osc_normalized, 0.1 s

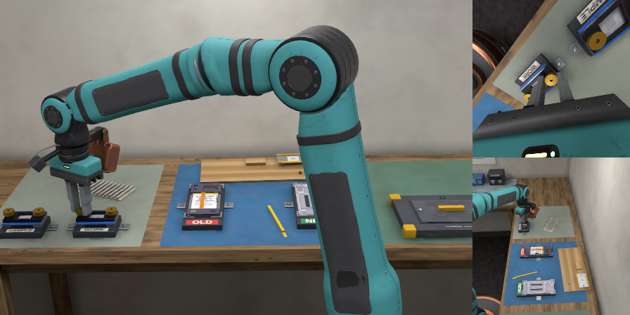R 603 374 52, 0 0 -100, 87 50 0, 24. Camera -651 640 696, 81 -42 -40, -47 -88 -2

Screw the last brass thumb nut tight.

[-0.002, 0.002, 0.000, -0.001, -0.001, -0.323, 0.66]
